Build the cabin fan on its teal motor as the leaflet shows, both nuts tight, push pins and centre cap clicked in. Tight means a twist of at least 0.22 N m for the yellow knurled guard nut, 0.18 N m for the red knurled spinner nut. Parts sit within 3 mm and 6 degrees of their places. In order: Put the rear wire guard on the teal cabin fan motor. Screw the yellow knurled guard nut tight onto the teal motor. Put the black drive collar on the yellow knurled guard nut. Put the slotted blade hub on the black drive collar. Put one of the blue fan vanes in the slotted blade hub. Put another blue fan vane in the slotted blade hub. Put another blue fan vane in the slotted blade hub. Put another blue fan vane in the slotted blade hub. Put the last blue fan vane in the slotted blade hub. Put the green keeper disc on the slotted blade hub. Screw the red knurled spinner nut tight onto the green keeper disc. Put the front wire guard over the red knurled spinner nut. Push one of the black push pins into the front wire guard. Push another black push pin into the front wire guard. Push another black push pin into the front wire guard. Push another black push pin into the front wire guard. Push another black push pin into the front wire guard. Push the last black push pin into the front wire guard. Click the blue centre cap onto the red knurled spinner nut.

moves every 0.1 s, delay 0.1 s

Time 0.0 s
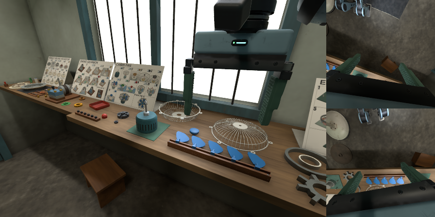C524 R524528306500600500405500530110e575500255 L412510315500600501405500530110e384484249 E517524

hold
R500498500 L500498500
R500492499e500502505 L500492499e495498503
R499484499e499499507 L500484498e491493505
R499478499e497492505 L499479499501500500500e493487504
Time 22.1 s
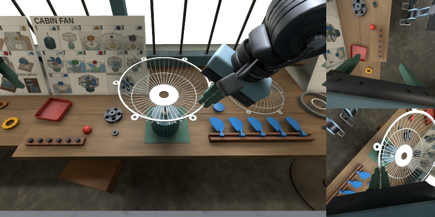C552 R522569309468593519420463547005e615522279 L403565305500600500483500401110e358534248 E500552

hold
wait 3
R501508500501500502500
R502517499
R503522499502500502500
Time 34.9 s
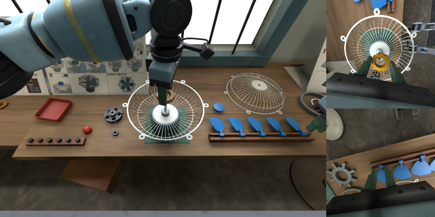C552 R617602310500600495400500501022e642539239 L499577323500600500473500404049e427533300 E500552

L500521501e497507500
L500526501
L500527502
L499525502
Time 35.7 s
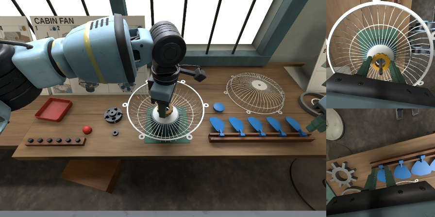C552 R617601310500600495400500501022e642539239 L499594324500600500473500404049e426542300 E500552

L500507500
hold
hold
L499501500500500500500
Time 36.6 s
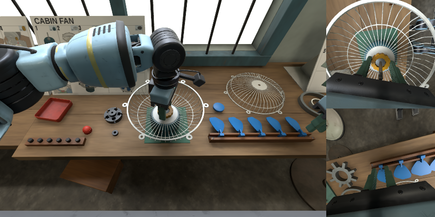C552 R617602310500600495400500501022e642539239 L499597324500600500460500408049e426544300 E500552

L499502501501556500500
L499502501500556500500e499499500
L499502501500556499500
L500502501501556499500
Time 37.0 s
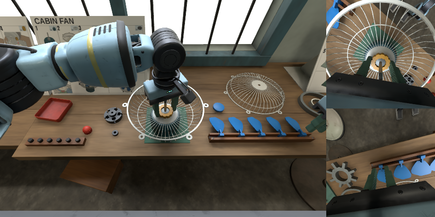C552 R617601310500600495400500501022e642539239 L499597324500600500402500478049e426542301 E500552

L500502501501556499500e499499500
L500502501500556499500
L500502501500556499500
L500502501500556499500
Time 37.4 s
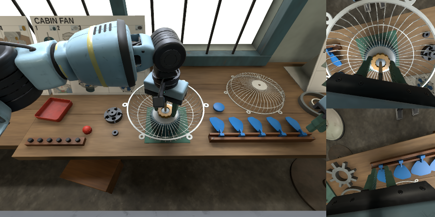C552 R617601310500600496400500501022e642539239 L499597324500600500419500558049e426542301 E500552

L500502501500556499500e499499500
L500502501500556499500
L500502501500556499500
L500502500500556499500e500500500
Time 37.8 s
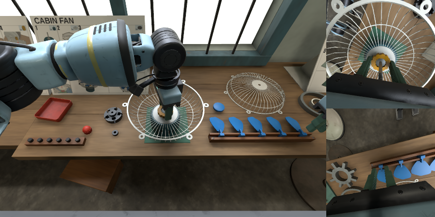C552 R617601310500600496400500501022e642539239 L499597324500600500491500600049e426542301 E500552

L500502500500555499500
L500502500500556499500
L500502500500556500500e500500500
L500502500500555500500
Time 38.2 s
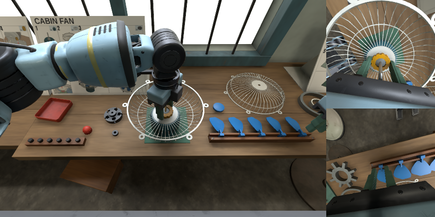C552 R617602310500600495400500501022e642539239 L499597324500600500568500573049e426542300 E500552

L500502500500556499500
L500502500500556500500e500499500
L500502500500556500500
L500502500500556499500
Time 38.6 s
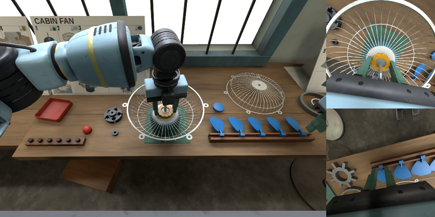C552 R617602310500600495400500501022e642539239 L499597324500600500600500498049e426542301 E500552

L499501500500556499500e499500500
L499501500500556500500
L499501500500553500500
L499501500500533499500
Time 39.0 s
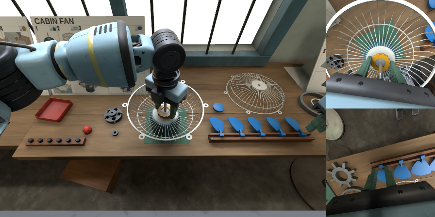C552 R617602310500600496400500501022e642539239 L499597324500600500572500431049e426542300 E500552

hold
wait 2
L500500500500500500500
hold
hold
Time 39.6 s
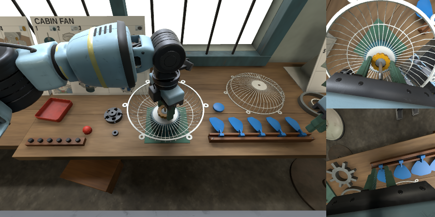C552 R617602310500600495400500501022e642539239 L499597324500600500549500413049e426543300 E500552

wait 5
L500500500500500500512
hold
hold
hold
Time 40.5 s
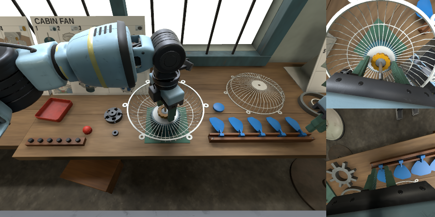C552 R617602310500600495400500501022e642539239 L499597324500600500550500413061e426542300 E500552

L500500500500495500500
L500500500500474500500
L500501500499453500500
L500501500499444500500e500500500
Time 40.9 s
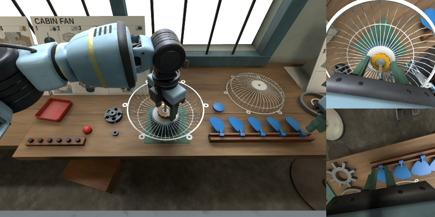C552 R617602310500600495400500501022e642539239 L499597324500600500578500438061e426543300 E500552

L500500500500443500500
L500499500500443500500
L500500500500443500500e500500500
L500500500500443501500
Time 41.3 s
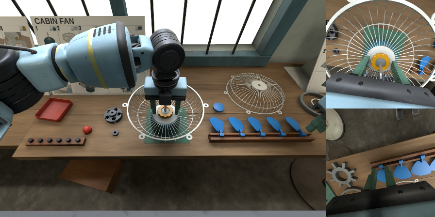C552 R617602310500600495400500501022e642539239 L499597324500600500598500520061e426543300 E500552

L500500500499443500500
L500500500500443500500e500501500
L500501500500443501500
L501500500500443500500
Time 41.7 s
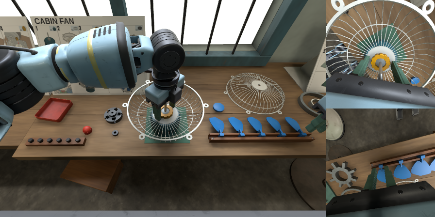C552 R617602310500600495400500501022e642539239 L499597324500600500557500582061e426544300 E500552

L500500500499443500500e500500500
L499500500499443500500
L500500500500443500500
L500500500500443500500e500501500
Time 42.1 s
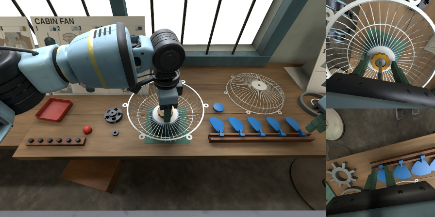C552 R617602310500600495400500501022e642539239 L499598324500600500463500593061e426545300 E500552

L500500500500443500500
L500500500499442500500
L500500500499443500500e500500500
L500500500500444500500
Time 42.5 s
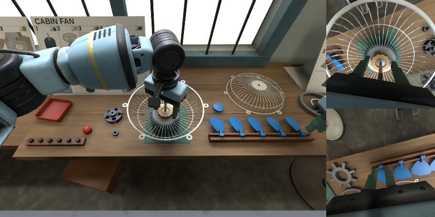C552 R617602310500600495400500501022e642539239 L499598324500600500405500531061e426545300 E500552

L500500500500444500500
L500500500499443500500e500501500
L500500500499443500500
L500500500500443500500
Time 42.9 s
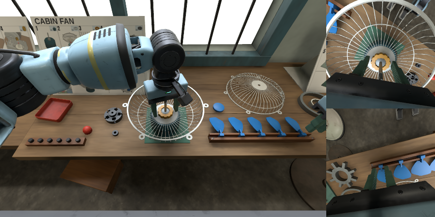C552 R617602310500600495400500501022e642539239 L499597324500600500415500448061e426546300 E500552

L500500500500448500500
L500500500500469500500e500500500
L500500500500490500500
hold
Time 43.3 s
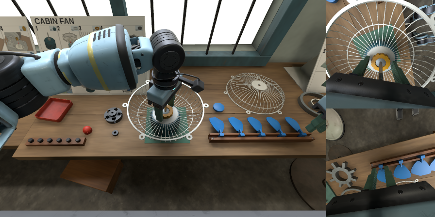C552 R617602310500600496400500501022e642539239 L499597324500600500450500414061e426547300 E500552

hold
L500500500500500500460
L500500500500500500460
L500500500500500500460
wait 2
L500500500500500500460
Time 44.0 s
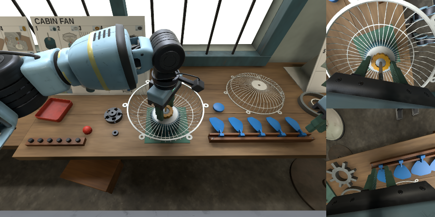C552 R617602310500600495400500501022e642539239 L499597324500600500450500414050e426547300 E500552

L500500500500500500490
L500500500500500500490
L500500500500506500490
L500500500500527500500
L500500500500547500500
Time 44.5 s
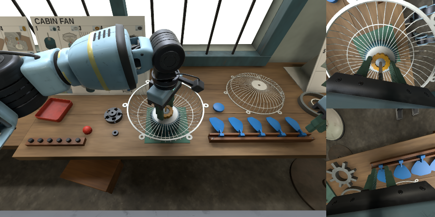C552 R617602310500600495400500501022e642539239 L499597324500600500447500415049e426547300 E500552

L500500500500555500500e502496501
L500500500500557500500
L500500500501557500500
L500500500501557500500e500497500
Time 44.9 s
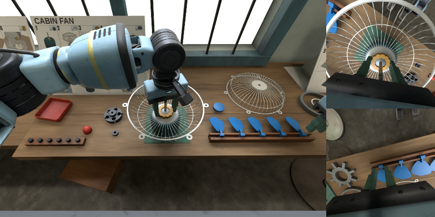C552 R617601310500600495400500501022e642539239 L499597324500600500401500489049e426546300 E500552

L500500500500557500500
L500500500500557499500
L500500500500557499500e499497500
L500500500500557499500
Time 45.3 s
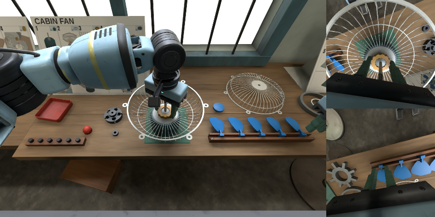C552 R617602310500600495400500501022e642539239 L499598324500600500427500569049e426545300 E500552

L500500500500557499500
L500500500500557499500e499498500
L500500500500557499500
L500500500500558499500
